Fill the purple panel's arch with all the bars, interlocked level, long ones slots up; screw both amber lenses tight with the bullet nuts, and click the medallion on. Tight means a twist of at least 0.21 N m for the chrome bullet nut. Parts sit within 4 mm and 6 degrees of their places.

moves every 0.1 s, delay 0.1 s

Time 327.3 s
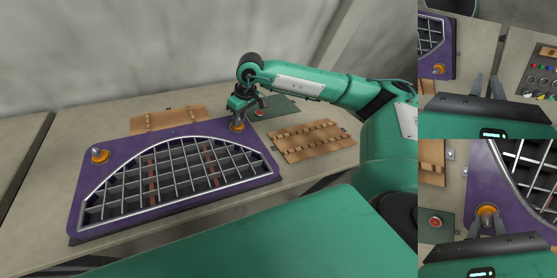C550 R529609361500600500411500454027e617564333 L357563283500600501404500471022e340545199 E483550

R501500501500558500500
R501500501500557500500
R501500501500557500500
R501500501500557500500e501498500
R501500501500557500500
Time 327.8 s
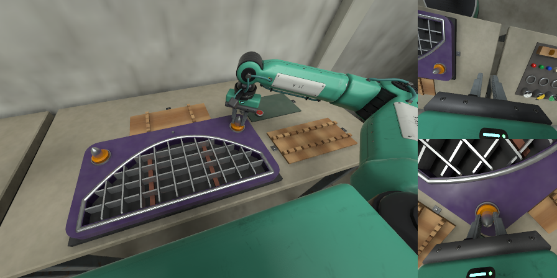C550 R529609361500600500416500554027e617563333 L357563283500600501404500471022e340545199 E483550

R501500501500557500500
R501500501500557500500
R501499501500557500500
R501499501500558500500
R501499501500558500500e501498500
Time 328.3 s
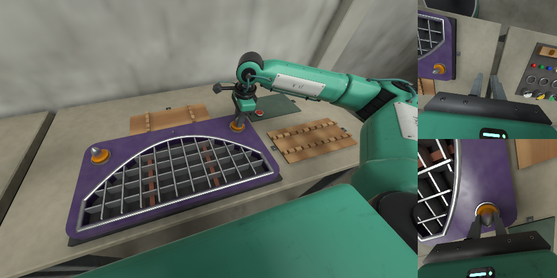C550 R529609361500600500505500600027e617564333 L357563283500600501404500471022e340545199 E483550

R501499501500557500500
R501499501500557500500
R501499501499557500500
R501499501499557500500
R501499501500557500500
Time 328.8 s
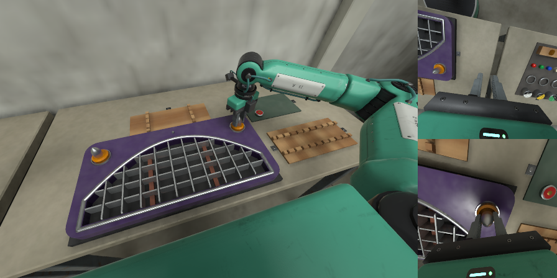C550 R529609361500600500584500554027e617564333 L357563283500600501404500471022e340545199 E483550

R501499501500557500500e501498500
R501499501500557500500
R501499501500557500500
R501499501500557500500
R501499501500557500500
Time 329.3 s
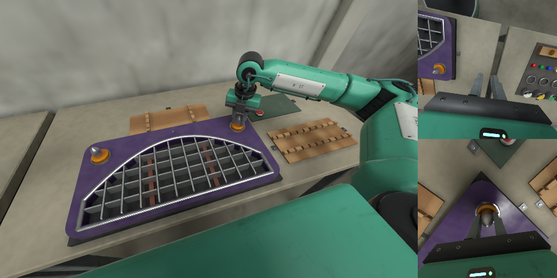C550 R529609361500600500584500446027e617564333 L357563283500600501404500471022e340545199 E483550

R501499501500557500500
R501499501500558499500
R501499501500558499500e500497501
R501499501500547500500
R501499501500524500500
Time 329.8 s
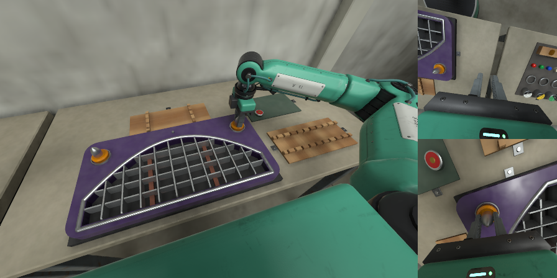C550 R529609361500600500500500400027e617564333 L357563283500600501404500471022e340545199 E483550

R501499501500507500500
hold
hold
R501499499500500500500
hold
hold
